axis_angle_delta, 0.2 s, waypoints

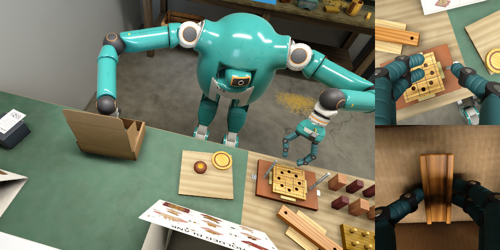R 473 -449 28, -1 -1 -100, -8 100 -1, 34, tips 0 -25 145, 12 26 146, -12 25 146. L 480 258 224, 48 -18 -86, -35 -94 0, 36, tips 0 27 145, 12 -26 146, -12 -26 146. Base. Camera 1000 -60 962, -60 -9 -80, -24 97 7

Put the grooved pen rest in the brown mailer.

right position: -0.1 0.1 -0.9; rotation: -0.36 -0.89 -0.27 0.1; gripper: 1.9; thumb: 0.0 1.4 -0.4; index: 0.0 -1.1 -0.3; middle: 0.0 -1.2 -0.3
left position: 0.0 0.0 0.0; thumb: 0.0 0.0 0.0; index: 0.0 0.0 0.0; middle: 0.0 0.0 0.0
base: 0.0 0.0 0.0
